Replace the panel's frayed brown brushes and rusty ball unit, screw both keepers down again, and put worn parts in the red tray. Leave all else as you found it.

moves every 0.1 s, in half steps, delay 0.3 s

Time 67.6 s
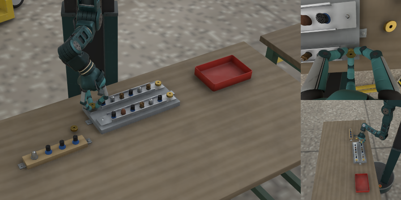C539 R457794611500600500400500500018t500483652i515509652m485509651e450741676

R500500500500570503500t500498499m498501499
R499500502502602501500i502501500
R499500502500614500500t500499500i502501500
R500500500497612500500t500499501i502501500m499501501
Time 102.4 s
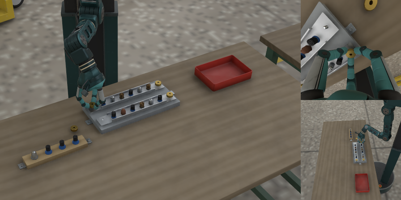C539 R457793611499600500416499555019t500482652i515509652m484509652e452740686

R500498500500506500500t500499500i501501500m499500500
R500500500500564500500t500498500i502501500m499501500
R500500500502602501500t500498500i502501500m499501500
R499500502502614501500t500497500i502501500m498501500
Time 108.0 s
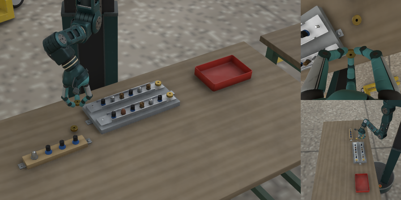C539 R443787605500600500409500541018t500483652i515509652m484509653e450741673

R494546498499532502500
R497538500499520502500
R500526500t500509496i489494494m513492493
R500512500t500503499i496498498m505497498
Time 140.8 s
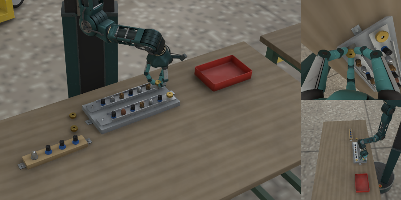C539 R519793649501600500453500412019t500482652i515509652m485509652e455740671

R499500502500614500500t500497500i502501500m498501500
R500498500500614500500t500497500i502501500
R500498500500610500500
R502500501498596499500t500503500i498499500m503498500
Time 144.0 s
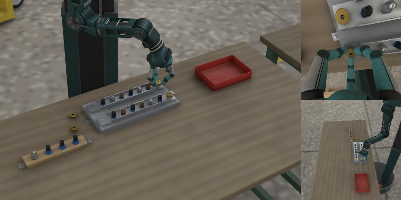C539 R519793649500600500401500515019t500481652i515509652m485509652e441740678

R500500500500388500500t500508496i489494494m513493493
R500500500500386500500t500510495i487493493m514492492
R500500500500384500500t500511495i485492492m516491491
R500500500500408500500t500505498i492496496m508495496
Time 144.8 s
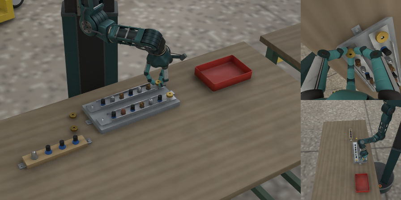C539 R519793649500600500454500411019t500481652i515509652m485509652e455740670

R499500502500616500500t500497500i502501499m498501499
R500500500500614500500i502501500
R500500500498610499500m498501500
R503498500498590499500t500503501i497498501m503498501
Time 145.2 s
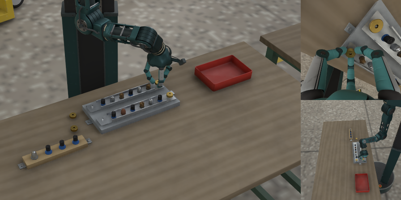C539 R519793649499600501417500445024t500479652i517510652m483510652e451741674

R503498500498548499500
R500500500498516499500t500504500m504498500
R500500500t500505500i496498500m500500499
R500500500500484500500t500503499i496498498m505497498
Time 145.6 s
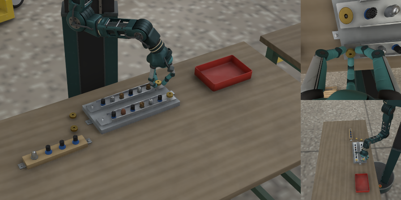C539 R519793649500600500401500511025t500479652i518510652m482510653e442740678

R500502500502446501500t500506497i492495495m510494495
R499502502502412501500t500509495i488493493m514492493
R500500500500392500500
R500500500501386498500t500510495i488493493m513492493
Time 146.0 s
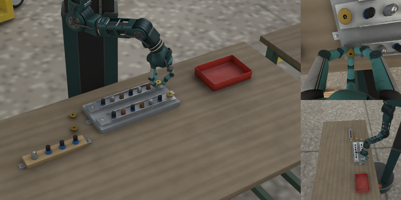C539 R519792649500600500401500510021t500481653i516509653m483510653e442740678

R500500500501384498500t500511495i486492492m514492492
R500498500501394498500t500508497i489494495m511494495
R500498500500434500500t500502499i497498499m503498499
R500498500500486500500t500499500i501500500m499500500
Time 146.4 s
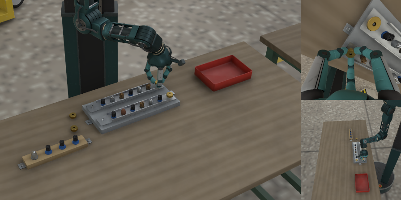C539 R519793649500600500424500434019t500482652i515509652m485509652e449741674

R500500500499548502500t500498500i501501500m499501500
R499500502499592502500t500498500i502501500m499501500
R499500502500612500500t500498500i502501500m498501500
R500500500501614498500t500498500i503502500
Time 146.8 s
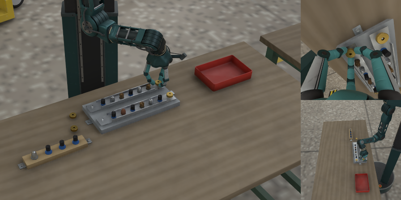C539 R519793649500600500450500413022t500480652i516509652m483510653e456740670

R500500500500612500500
R500498500498602499500t500502500i498499500m502499500
R502498501498568499500t500505500i496498500m505497500
R502500501498528499500
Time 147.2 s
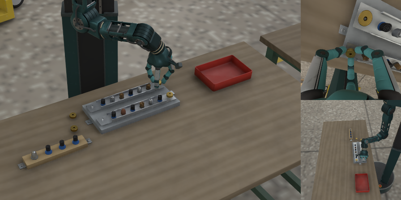C539 R519793649499600501403500474027t500477652i518511652m481511653e446741676

Rt500505500i496497500m504498500
R500500500500494500500t500502499i496498498m504498498
R500502500500460500500t500507496i490494494m510494494
R500502500500422500500t500512494i484491491m516491490
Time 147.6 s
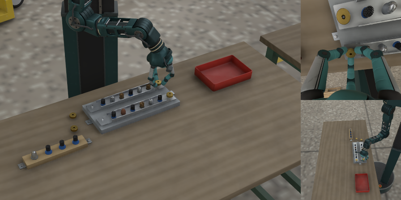C539 R519792649500600500401500514022t500481653i517510653m484509653e442740678

R500500500500398500500t500513494i484491491m517490490
R500500500500388500500
R500500500500384500500
R500498500502386501500t500511495i486492493m515492492
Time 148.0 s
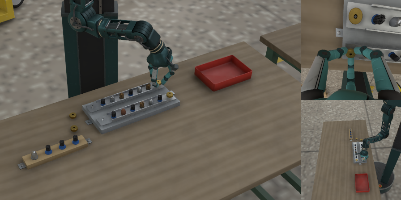C539 R519793649500600500403500477019t500482652i515509652m485509652e444740678

R500498500503418500500t500505498i494496497m507496497
Rt500499500i501500500m500500501
R498500499500526500500m499500500
R497500500499578502500t500498500i501501500m499501500
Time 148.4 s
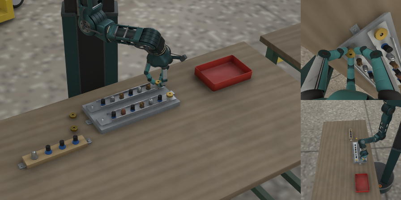C539 R519793649500600500449500414019t500482652i515509652m485509652e454740671

R499500502499608502500t500498500i502501500m499501499
R499500502500614500500t500497500i503502500m497501499
R500500500498612499500
R500500500498608499500
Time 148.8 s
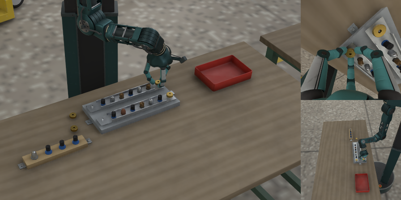C539 R519793649499600500427500432023t500480652i517510652m483510653e453741672

R502498501500582497500t500505500i496498500m503498500
R502498501500540497500t500505500i496498500
R500500500500512500500t500505500i496498500
Rt500501500i496498500m499500500
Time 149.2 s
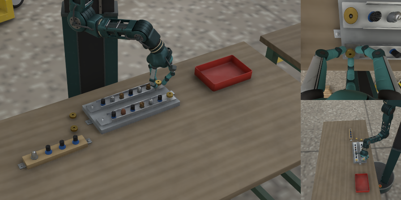C539 R519793649500600500400500504028t500477652i519511652m481511652e443740678

R500502500500478500500t500504498i496498498m505497498
R500502500500438500500t500507496i492495495m509495495
R500502500500406500500t500508496i491495495m511494495
R500500500500390500500t500509496i490494495m511494495
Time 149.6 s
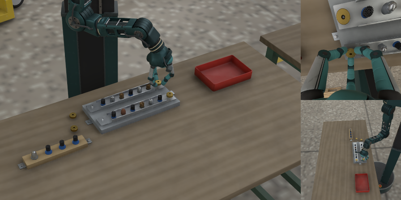C539 R519792649500600500401500513022t500481653i516509653m482510653e441740678

R500500500500384500500t500510496i489493494m512493494
R500500500500384500500t500512495i487492493m513492493
R500498500500402500500t500507497i492495496m508495496
R500498500502444501500t500501500i499499500m501499500
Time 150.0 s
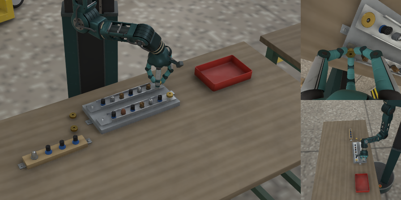C539 R519793649500600500415500448019t500482652i515509652m484509652e447741676

R500500500502498501500t500499500i501500500m499500500
R500500500500556500500t500498500i501501500m499501500
R500500500500598500500t500498500i502501500m499501500
R497500500500614500500t500497500i502501500m498501500
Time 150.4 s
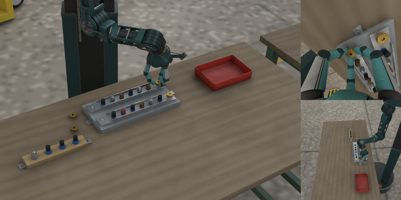C539 R519792649500600500455500411021t500481652i516509652m483510652e456740670

R499500502500614500500i502501500
R500500500498610499500
R503498500498596499500t500504500i497499500m503498500
R503498500498560499500t500505500i496498500m504498500
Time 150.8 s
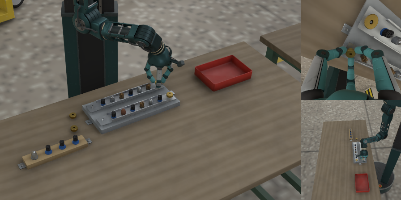C539 R519793649499600501409500459026t500478652i518510652m482511652e449741675

Rt500505500
R499500502500504500500i499500500m501500500
Rt500505498i494496497m507496497
Rt500509495i487493493m513493493
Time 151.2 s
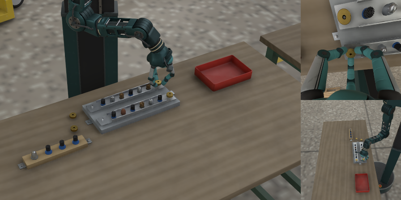C539 R519792649500600500401500512023t500480652i517510652m483510652e442740678

Rt500513493i483490490m517491490
Rt500512494i484491491m516491491
hold
R499500502500474500500
R499500502500434500500
R499500502500402500500
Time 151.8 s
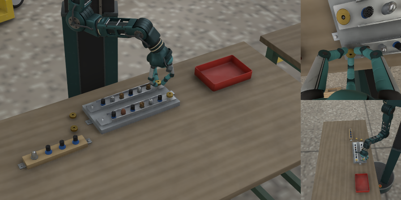C539 R519793649500600500401500514018t500483652i515509652m484509652e441740678

R499500502500388500500
R497500500502384501500
R497500500502386501500
R497500500503406500500t500506497i492495496m508495496
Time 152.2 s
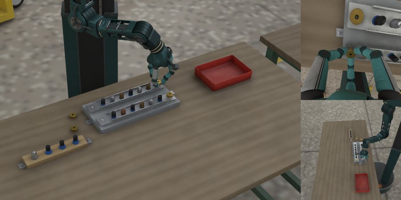C539 R519793649500600500403500474018t500483652i515509652m485509652e445740677

R497500500503448500500t500501500i499500500m501499500
R498500499500504500500t500499500i501500500m499500500
R498500499499562502500t500499500i501501500m499501500
R497500500499600502500t500498500i502501500m498501500
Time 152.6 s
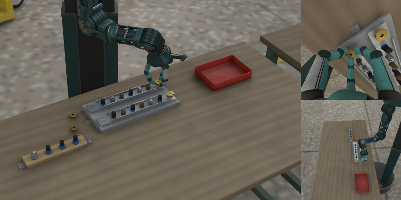C539 R519793649500600500449500414019t500483652i515509652m484509652e455740670

R499500502500614500500t500498500i502501500m498501500
R500498500498614499500t500498500
R501498498498610499500t500498499
R503500500500592497500t500500499i497498500m503498500
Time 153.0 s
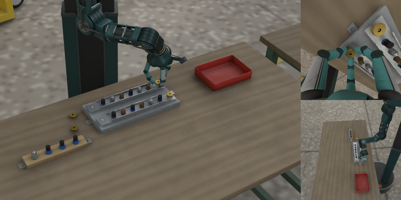C539 R519793649499600500424500434023t500480652i517510652m483510652e451741673

R502500501500552497500t500499500i496498500m504498500
R500500503500518500500t500499501i496498500
R500500500t500499500i499500499m501499499
R500500500500488500500t500504499i495497497m506497497
